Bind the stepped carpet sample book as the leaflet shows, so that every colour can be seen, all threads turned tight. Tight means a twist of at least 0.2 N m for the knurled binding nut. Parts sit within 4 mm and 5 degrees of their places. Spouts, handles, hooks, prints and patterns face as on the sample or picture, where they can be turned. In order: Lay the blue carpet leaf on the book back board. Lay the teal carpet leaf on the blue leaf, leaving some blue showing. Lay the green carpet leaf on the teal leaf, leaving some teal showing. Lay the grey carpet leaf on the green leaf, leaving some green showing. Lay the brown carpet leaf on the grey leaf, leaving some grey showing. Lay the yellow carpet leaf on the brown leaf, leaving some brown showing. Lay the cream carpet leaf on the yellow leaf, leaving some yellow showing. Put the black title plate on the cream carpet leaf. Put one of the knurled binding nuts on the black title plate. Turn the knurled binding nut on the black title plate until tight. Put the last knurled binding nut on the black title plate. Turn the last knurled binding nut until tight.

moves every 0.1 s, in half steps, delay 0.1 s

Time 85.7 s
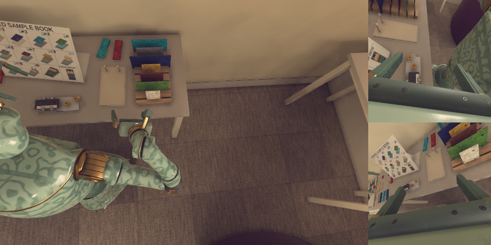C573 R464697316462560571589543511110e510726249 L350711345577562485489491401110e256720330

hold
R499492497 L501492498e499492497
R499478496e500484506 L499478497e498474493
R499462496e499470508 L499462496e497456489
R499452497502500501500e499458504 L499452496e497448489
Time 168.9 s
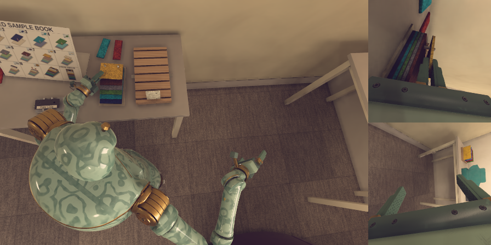C573 R605727278566553553551416520110e549715180 L413761393553515584511401511006e372765277

hold
hold
hold
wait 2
L492498493
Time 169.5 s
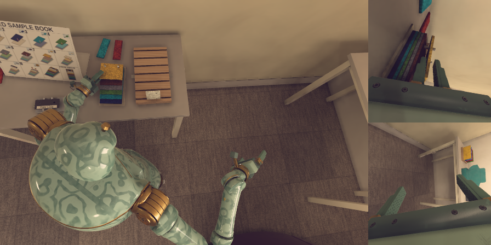C573 R605727278566553553551416520110e549715180 L413761393553515584511401511016e372765277

L478496484
L466494474
L459492470
L463478471502502501500
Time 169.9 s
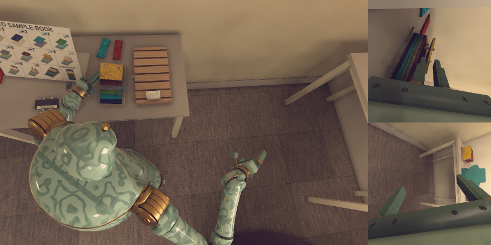C573 R605727278566553553551416520110e549715180 L408760389553515584511401511016e369762274

L474452477505504504500e461476485
L489436482509510505500
L500432481516518509500
L508440482521524513500
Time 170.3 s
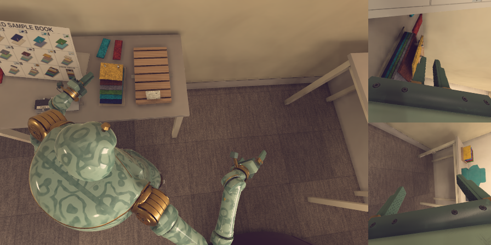C573 R605727278566553553551416520110e549715180 L403750384557513581515401506016e360757270

L516454482523526514500
L522468484524526512500
L526478485524524512500
L530486486524524512500
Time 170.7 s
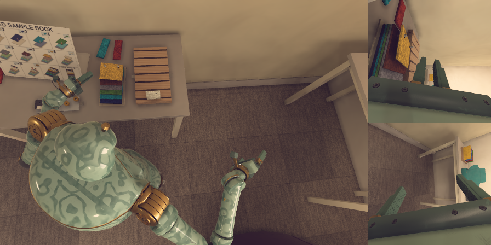C573 R605727278566553553551416520110e549715180 L407741381571507571524404485016e348751273

L531494487521526513500
L533502488521526513500
L536508486523526514500
L538510487523524514500
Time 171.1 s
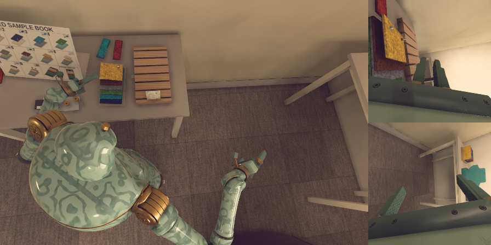C573 R605727278566553553551416520110e549715180 L414740378582504557528411465016e346751279

L538512487523524514500
L535512488521524513500
L535508488521526513500
L531506487521524513500
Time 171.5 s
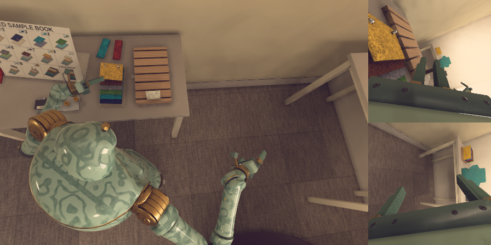C573 R605727278566553553551416520110e549715180 L422743375591504541528421446016e345752286

L525500487517520512500
L516498490510514507500
hold
L500500500502502501500
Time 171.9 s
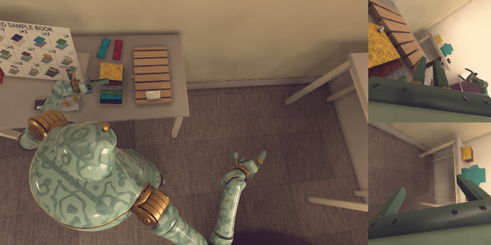C573 R605727278566553553551416520110e549715180 L427743373595507529525429434016e342752293

hold
hold
B501498502
B505491510
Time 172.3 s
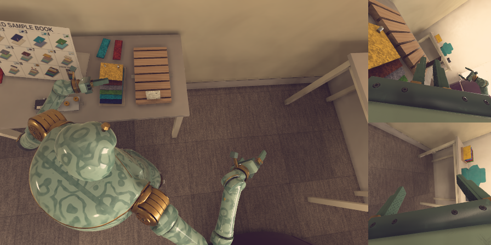C573 R605727278566553553551416520110e549715180 L427743373595507529525430433016e342752293

B511481520
B516471531
B521463540
L503498499 B526456548
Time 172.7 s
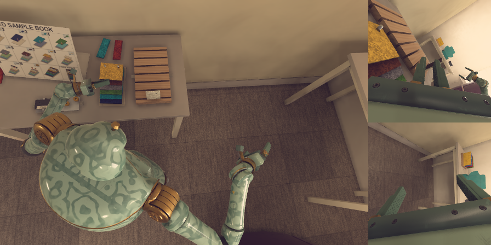C573 R613727289562553558550416524110e561715186 L429743371593507536530430435016e348752287

B530450554
B532446558
B534444560
B534444561
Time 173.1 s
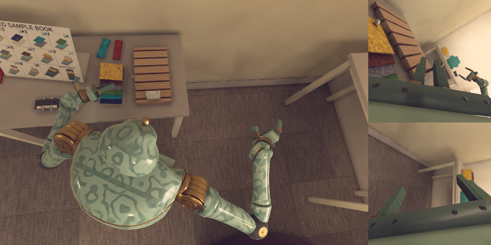C573 R631727317551553567545416531110e595715206 L435743367586507551540430441016e368751272

B533445560
B531448557
B528453551
B524459544
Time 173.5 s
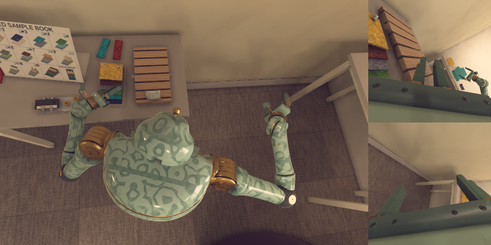C573 R643727349538553575539417539110e628715235 L442743364575507565550430449016e393751258

B519467535
B514476526
B508486515
hold
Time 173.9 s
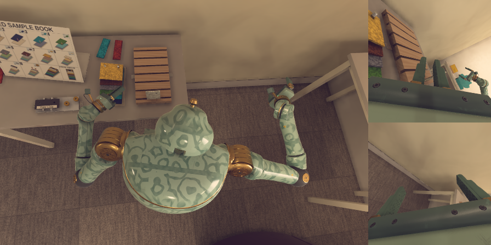C573 R648727369531553579535417543110e646715255 L446743364569507572555430454016e410752253

hold
B500500500
L502498501
L511494504502502501500
